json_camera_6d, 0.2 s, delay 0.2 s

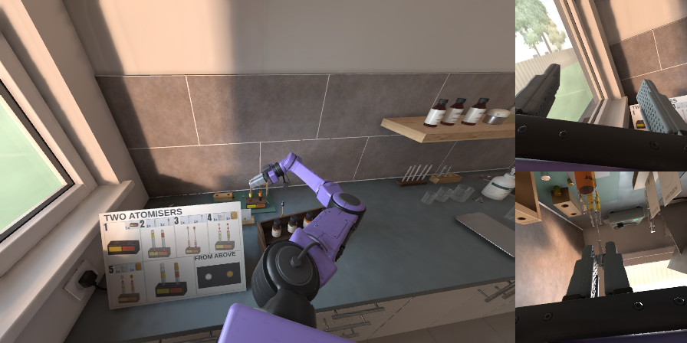R -23 57 820, -86 47 19, 10 53 -84, 13. L -321 127 -97, -29 -69 66, 78 22 58, 94. Base. Head -75 33. Camera 647, 0 -84 -54
{"right": {"position": [-0.023, 0.057, 0.820], "rotation": [0.496, 0.703, 0.509, 0.103, 0.534, -0.839], "gripper": 0.013}, "left": {"position": [-0.321, 0.127, -0.097], "rotation": [0.550, -0.685, -0.477, 0.783, 0.225, 0.580], "gripper": 0.094}, "base": [0.000, 0.000, 0.000], "head": [-1.304, 0.572]}

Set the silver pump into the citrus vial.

{"right": {"position": [-0.023, 0.081, 0.835], "rotation": [0.500, 0.702, 0.508, 0.102, 0.535, -0.839], "gripper": 0.008}, "left": {"position": [-0.321, 0.127, -0.097], "rotation": [0.548, -0.687, -0.477, 0.784, 0.223, 0.579], "gripper": 0.094}, "base": [0.000, 0.000, 0.000], "head": [-1.304, 0.572]}
